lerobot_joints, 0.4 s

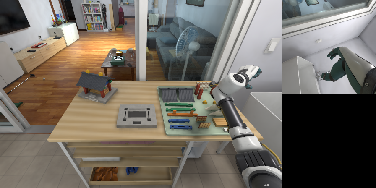R joints 33 45 71 -37 -61 34, 491 -725 292, -8 -83 -55, 62 -47 63, 63, tips 15 8 125, 24 86 126, 6 86 126, -10 40 67, -21 39 60. Torso joints 354. Base. Camera 92 -30 630, 77 -22 -60, -27 -96 0
{"j1.pos": 33.1, "j2.pos": 44.8, "j3.pos": 71.5, "j4.pos": -37.0, "j5.pos": -61.0, "j6.pos": 34.4, "grip.pos": 65, "thumb_x.pos": 15.0, "thumb_y.pos": 8.2, "thumb_z.pos": 124.6, "index_x.pos": 23.5, "index_y.pos": 85.8, "index_z.pos": 125.7, "middle_x.pos": 5.8, "middle_y.pos": 85.6, "middle_z.pos": 125.7, "ring_x.pos": -9.9, "ring_y.pos": 40.1, "ring_z.pos": 66.5, "little_x.pos": -20.8, "little_y.pos": 39.0, "little_z.pos": 59.7, "t1.pos": 354.0, "forward.pos": 0.0, "left.pos": 0.0, "turn_left.pos": 0.0}

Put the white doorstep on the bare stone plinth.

{"j1.pos": 39.6, "j2.pos": 40.3, "j3.pos": 68.8, "j4.pos": -34.6, "j5.pos": -76.1, "j6.pos": 35.4, "grip.pos": 65, "thumb_x.pos": 15.2, "thumb_y.pos": 8.8, "thumb_z.pos": 124.5, "index_x.pos": 23.6, "index_y.pos": 85.6, "index_z.pos": 125.7, "middle_x.pos": 5.8, "middle_y.pos": 85.6, "middle_z.pos": 125.7, "ring_x.pos": -10.0, "ring_y.pos": 40.2, "ring_z.pos": 66.8, "little_x.pos": -20.4, "little_y.pos": 39.1, "little_z.pos": 59.7, "t1.pos": 354.0, "forward.pos": 0.1, "left.pos": -0.1, "turn_left.pos": 0.0}
